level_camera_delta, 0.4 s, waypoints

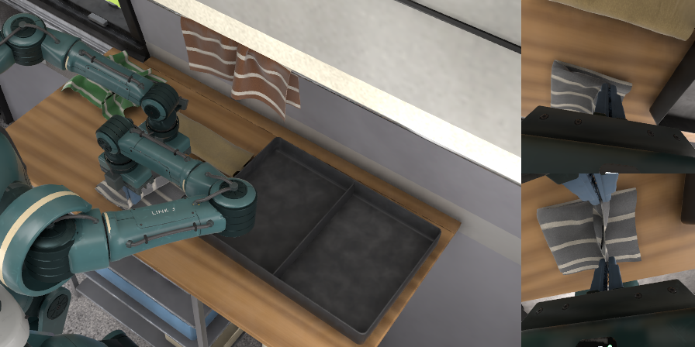R -276 1240 944, 2 100 3, 79 0 -61, 4. L -207 1233 1014, -3 100 -3, 80 0 -60, 2. Base. Camera 1290, 0 78 63, 100 0 0

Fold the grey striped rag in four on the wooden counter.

R500500499500500500496 L501501499500500500499 B500500500
